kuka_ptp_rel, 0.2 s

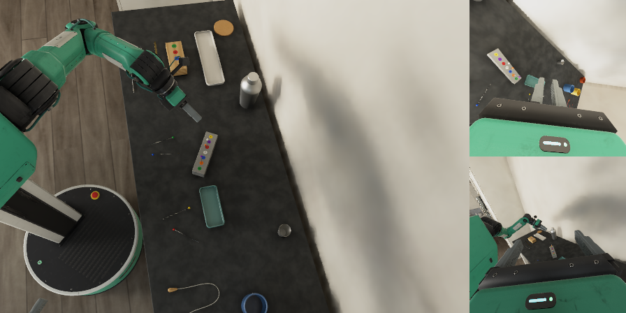R joints 50 28 -19 112 -64 70 -30, 513 -70 1465, -10 99 -7, 99 10 -1, 110. L joints -40 46 53 141 -123 73 -101, 387 507 1211, 71 7 -70, 66 -42 62, 16. Torso joints 851. Camera 683 85 2152, -12 37 -92, 85 52 10

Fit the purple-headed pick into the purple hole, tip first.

L: PTP_REL {A1 -3.07, A2 0.39, A3 -3.35, A4 0.03, A5 -3.27, A6 -1.33, A7 -5.60}
